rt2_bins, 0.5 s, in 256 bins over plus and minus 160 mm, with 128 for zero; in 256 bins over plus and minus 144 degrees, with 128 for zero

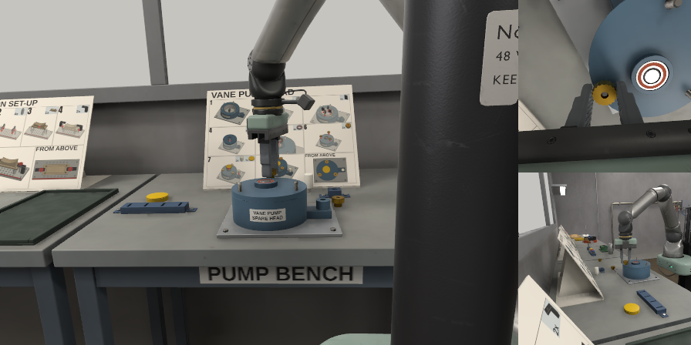R 558 270 95, 0 0 -100, -94 34 0, 27. Camera -237 225 272, 97 9 -22, 8 -100 -4

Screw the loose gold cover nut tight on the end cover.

0 128 128 128 128 128 128 158
